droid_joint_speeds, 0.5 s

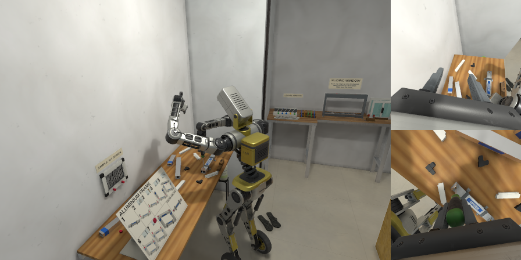R joints 88 -9 -83 86 -92 98 8, 334 131 196, 0 0 -100, 100 -5 0, 28. L joints 128 57 -86 97 -72 71 -15, 493 198 513, 63 -46 -63, -75 -56 -35, 59. Torso joints 420. Base. Camera -946 1119 1061, 74 -54 -39, -61 -79 -6

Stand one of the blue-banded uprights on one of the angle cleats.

[0.00, 0.00, 0.00, 0.00, 0.00, 0.00, 0.00, 1.00, -0.45, 0.14, -0.15, 0.11, -0.14, -0.42, -0.07, 0.47, 0.000, 0.000, 0.000, 0.000]
